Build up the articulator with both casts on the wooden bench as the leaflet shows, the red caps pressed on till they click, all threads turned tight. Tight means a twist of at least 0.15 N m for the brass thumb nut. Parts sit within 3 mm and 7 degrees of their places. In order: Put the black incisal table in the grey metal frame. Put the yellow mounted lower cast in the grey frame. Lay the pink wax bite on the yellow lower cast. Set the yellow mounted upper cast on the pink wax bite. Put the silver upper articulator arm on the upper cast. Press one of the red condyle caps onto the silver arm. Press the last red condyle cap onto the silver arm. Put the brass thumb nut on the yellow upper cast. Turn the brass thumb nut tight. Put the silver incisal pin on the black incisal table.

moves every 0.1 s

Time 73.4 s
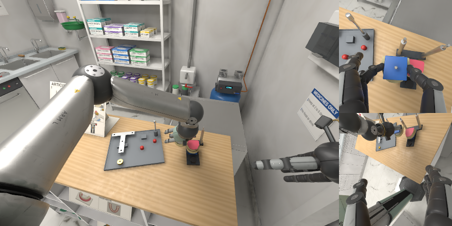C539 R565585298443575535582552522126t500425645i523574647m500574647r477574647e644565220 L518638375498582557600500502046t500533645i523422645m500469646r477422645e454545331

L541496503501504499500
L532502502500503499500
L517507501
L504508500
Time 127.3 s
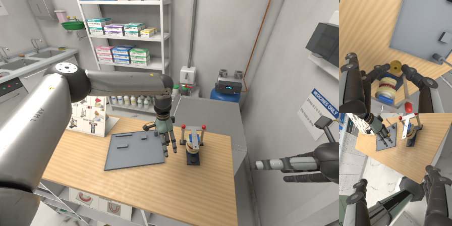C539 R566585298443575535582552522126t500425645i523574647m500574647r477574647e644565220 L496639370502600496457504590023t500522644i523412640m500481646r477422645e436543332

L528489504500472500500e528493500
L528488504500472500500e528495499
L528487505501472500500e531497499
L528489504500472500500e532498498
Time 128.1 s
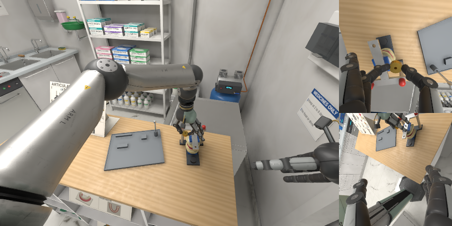C539 R565585298443575535582552522126t500425645i523574647m500574647r477574647e644565220 L522630375504600499404504527023t500522644i523412640m500481646r477422645e461540329

L527490504500472500500e538501490
L525494504501474500500
L522499503501478500500
L513505501500486499500
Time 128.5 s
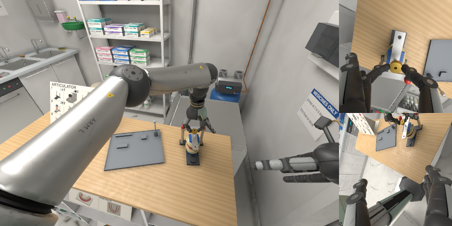C539 R565585298443575535582552522126t500425645i523574647m500574647r477574647e644565220 L532629377504600500400504491023t500522644i523412640m500481646r477422645e475542325

L504508500
L498505499501499500500
hold
L498499498500500500500
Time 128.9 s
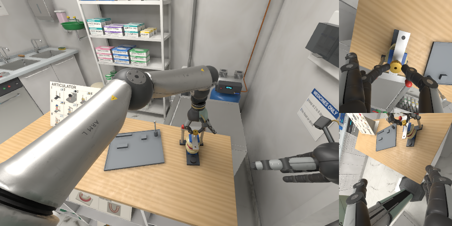C539 R565585298443575535582552522126t500425645i523574647m500574647r477574647e644565220 L533631377504600501401504489023t500522644i523412640m500481646r477422645e477544325

hold
hold
hold
hold
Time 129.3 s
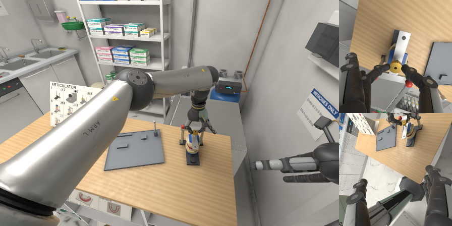C539 R565585298443575535582552522126t500425645i523574647m500574647r477574647e644565220 L533631377504600500401504489023t500522644i523412640m500481646r477422645e478544325

L496499498
L496498498
hold
hold
hold
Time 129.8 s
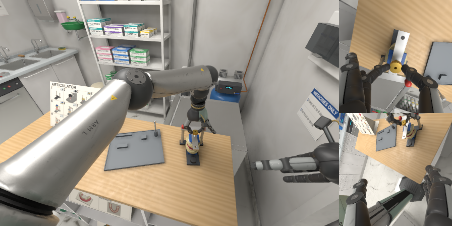C539 R565585298443575535582552522126t500425645i523574647m500574647r477574647e644565220 L533630377504600500401504489023t500522644i523412640m500481646r477422645e477544325

hold
L497500499500499500500
L497501499
L498502498
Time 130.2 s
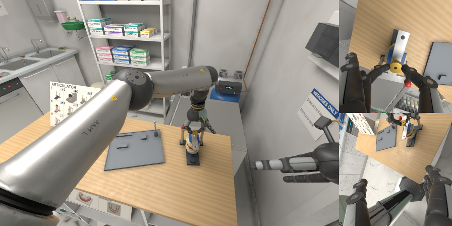C539 R565585298443575535582552522126t500425645i523574647m500574647r477574647e644565220 L532631377504600500401504488023t500522644i523412640m500481646r477422645e477544325

L498504498
L498505498
L498504499
L498504499
